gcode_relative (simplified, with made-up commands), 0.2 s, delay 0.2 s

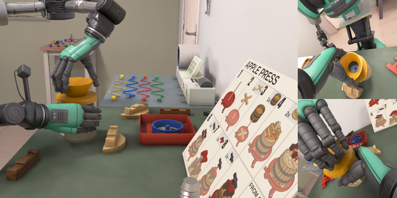R 424 54 71, 6 94 -35, 100 -6 0, 96, tips 14 -12 122, 22 102 126, 4 97 126, -12 97 122, -27 95 107. L 420 49 151, 1 3 -100, 86 50 3, 86, tips 12 11 123, 22 -94 125, 4 -86 126, -12 -84 121, -28 -86 110. Base. Camera 607 -770 355, 1 96 -28, 100 -1 2

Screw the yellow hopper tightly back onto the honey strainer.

T1 G91 G1 X0.0 Y0.0 Z0.0 A0.0 B0.0 C0.0 S81.4
T2 G91 G1 X0.1 Y-0.3 Z0.8 A0.3 B0.0 C-8.7 S71.0
